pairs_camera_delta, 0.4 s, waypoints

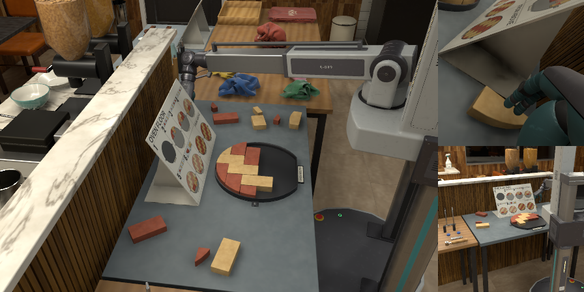R -131 -145 1701, 2 81 58, -26 57 -78, 52, tips 15 14 122, 24 81 123, 6 81 123, -9 31 78, -18 32 70. Base. Camera 1745, -2 -81 -59

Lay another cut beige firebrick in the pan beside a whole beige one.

position x=-5 y=+27 z=-19 rotation rx=+0.1 ry=-0.5 rz=-0.2 grip=+1 thumb thumb_x=+0 thumb_y=+0 thumb_z=+1 index index_x=+0 index_y=+0 index_z=+0 middle middle_x=+0 middle_y=+1 middle_z=+0 ring ring_x=+0 ring_y=+0 ring_z=-1 little little_x=+0 little_y=+0 little_z=+1 | base forward=+0 left=+0 turn_left=+0.0
